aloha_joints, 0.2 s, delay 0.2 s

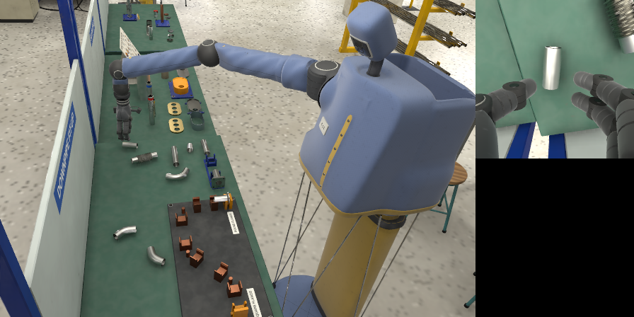R joints 82 56 -97 49 -76 5 12, 818 -787 94, 0 0 -100, 31 95 0, 46, tips 0 -35 176, 15 34 178, -15 34 178. Torso joints 844. Base. Camera 838 942 1240, -28 -75 -60, -95 29 8
[1.428, 0.980, -1.697, 0.854, -1.331, 0.096, 0.211, 0.30, 0.000, -0.035, 0.176, 0.015, 0.034, 0.178, -0.015, 0.034, 0.178, 0.844, 0.000, 0.000, 0.000]

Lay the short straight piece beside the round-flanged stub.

[1.399, 0.983, -1.692, 0.855, -1.304, 0.094, 0.210, 0.31, 0.000, -0.035, 0.176, 0.015, 0.034, 0.177, -0.015, 0.034, 0.178, 0.844, 0.000, 0.000, 0.000]
